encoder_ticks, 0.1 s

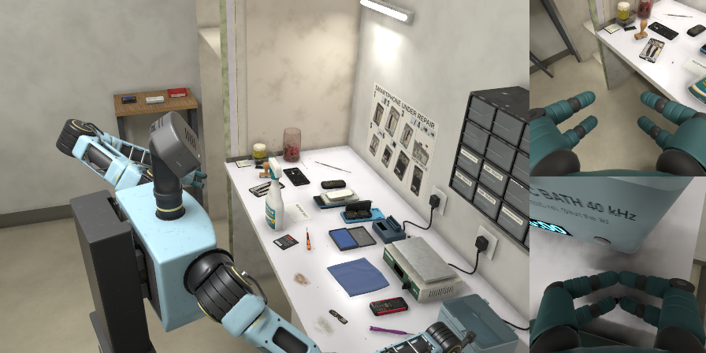R joints 36 42 -23 60 51 -60 83, 620 -454 5, 48 1 -88, 3 -100 0, 0, tips 19 -6 109, 19 7 109, -19 10 109, -19 -10 109. L joints 53 132 -84 136 -153 32 -2, 337 560 170, 62 43 -66, 57 -82 0, 53, tips 19 34 117, 19 -34 117, -19 -35 117, -19 34 117. Torso joints 653. Base. Camera -240 -904 1087, 45 74 -50, 86 -52 0
2454,2527,1783,2728,2623,1364,2988,0,19,-6,109,19,7,109,-19,10,109,-19,-10,109,2653,3546,1087,3593,312,2417,2028,53,19,34,117,19,-34,117,-19,-35,117,-19,34,117,653,0,0,2048

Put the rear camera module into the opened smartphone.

2454,2526,1783,2728,2622,1365,2988,0,19,-5,107,19,4,106,-19,6,106,-19,-6,106,2653,3546,1089,3593,313,2418,2028,52,19,34,117,19,-35,117,-19,-35,118,-19,35,118,653,0,0,2048
